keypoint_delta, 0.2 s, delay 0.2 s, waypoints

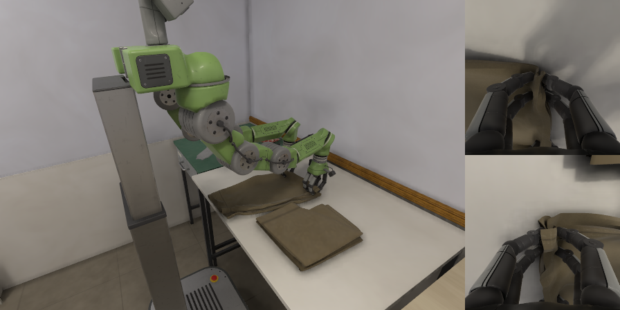R 347 667 944, -6 100 -2, -88 -6 -46, 12, tips 18 -1 147, 18 27 147, -18 25 147, -18 -6 148. L 244 667 1106, -6 100 -3, 89 7 46, 6, tips 18 2 147, 18 -20 147, -18 -21 147, -18 6 147. Base. Camera 684, -3 44 90, 100 6 0

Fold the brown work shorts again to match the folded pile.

R499506500488499491510501503t500527483i500460482m500460481r500536474 L501504500491500497502501502t500473482i500539479m500540479r500463474 B500500500
